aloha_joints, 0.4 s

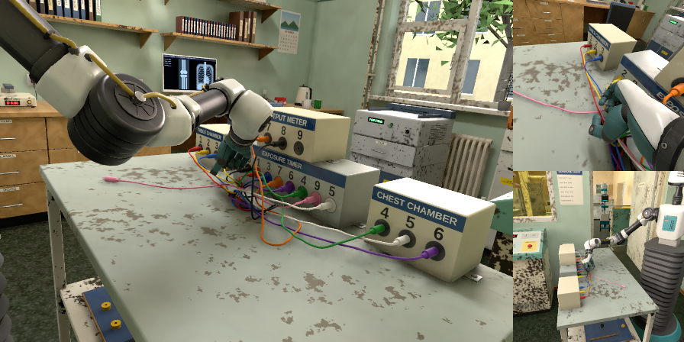R joints 15 42 83 72 -66 -8, 497 -393 855, -6 43 -90, 99 14 1, 11, tips 18 29 106, 18 65 107, 6 43 74, -10 40 65, -22 39 59. Torso joints 373. Base. Camera -294 -710 1109, 93 25 -27, 28 -96 8
[0.268, 0.733, 1.447, 1.256, -1.160, -0.147, 0.11, 0.018, 0.029, 0.106, 0.018, 0.065, 0.107, 0.006, 0.043, 0.074, -0.010, 0.040, 0.065, -0.022, 0.039, 0.059, 0.373, 0.000, 0.000, 0.000]

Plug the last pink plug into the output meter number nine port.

[0.106, 0.723, 1.729, 1.150, -1.112, 0.077, 0.05, 0.018, 0.031, 0.105, 0.018, 0.062, 0.107, 0.006, 0.044, 0.073, -0.010, 0.040, 0.065, -0.021, 0.039, 0.059, 0.373, 0.000, 0.000, 0.000]
